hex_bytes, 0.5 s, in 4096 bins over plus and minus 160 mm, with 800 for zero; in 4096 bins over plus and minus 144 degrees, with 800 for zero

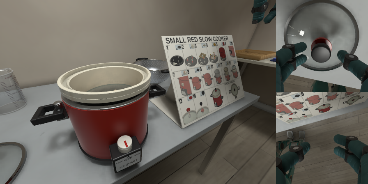R 306 -37 308, 5 100 0, 96 -4 27, 40, tips 0 -29 146, 12 28 147, -12 28 146. L -355 197 104, 0 100 -1, 75 0 66, 52, tips 0 35 145, 12 -34 147, -12 -34 146. Base. Head -12 29. Camera 273, 0 48 88, 100 0 0

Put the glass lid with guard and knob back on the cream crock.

800800800800800800AE78008008008008008008008008007FA7FF85F800800800A128007D07FA800836804800834801800800800800800
